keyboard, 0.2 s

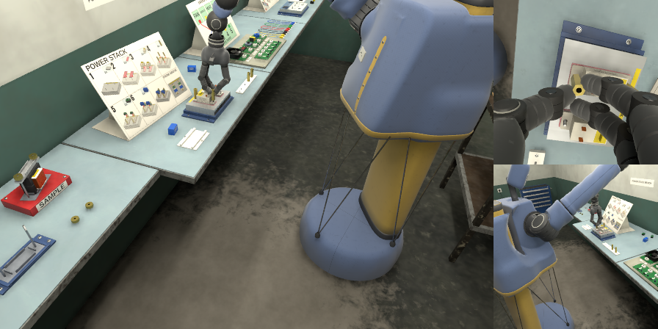R -117 646 1283, -7 100 -1, -98 -7 18, 0, tips 0 -12 176, 15 15 179, -15 4 175. Base. Camera 1579, 2 63 77, 100 -3 0

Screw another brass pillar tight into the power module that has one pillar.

> f4
